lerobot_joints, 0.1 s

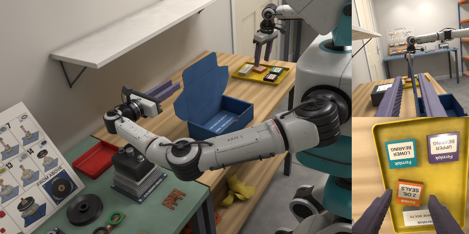R joints 93 71 -93 81 -93 81 -154, 509 -509 63, 16 -4 -99, 27 96 0, 66. L joints 76 42 -72 55 -13 85 -89, 556 136 256, -12 -99 0, -99 12 1, 29. Torso joints 291. Base. Camera -83 849 761, 56 -61 -56, -79 -59 -15
{"right_j1.pos": 92.7, "right_j2.pos": 71.5, "right_j3.pos": -93.2, "right_j4.pos": 81.3, "right_j5.pos": -93.3, "right_j6.pos": 80.6, "right_j7.pos": -154.4, "right_grip.pos": 52, "left_j1.pos": 75.5, "left_j2.pos": 41.6, "left_j3.pos": -72.4, "left_j4.pos": 54.6, "left_j5.pos": -13.2, "left_j6.pos": 85.3, "left_j7.pos": -89.4, "left_grip.pos": 23, "t1.pos": 291.1, "forward.pos": 0.0, "left.pos": 0.0, "turn_left.pos": 0.0}

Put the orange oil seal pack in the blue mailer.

{"right_j1.pos": 92.0, "right_j2.pos": 71.9, "right_j3.pos": -93.2, "right_j4.pos": 81.5, "right_j5.pos": -93.2, "right_j6.pos": 79.4, "right_j7.pos": -154.5, "right_grip.pos": 49, "left_j1.pos": 75.5, "left_j2.pos": 41.5, "left_j3.pos": -72.4, "left_j4.pos": 54.6, "left_j5.pos": -13.2, "left_j6.pos": 85.3, "left_j7.pos": -89.4, "left_grip.pos": 23, "t1.pos": 291.1, "forward.pos": 0.1, "left.pos": 0.0, "turn_left.pos": 0.0}
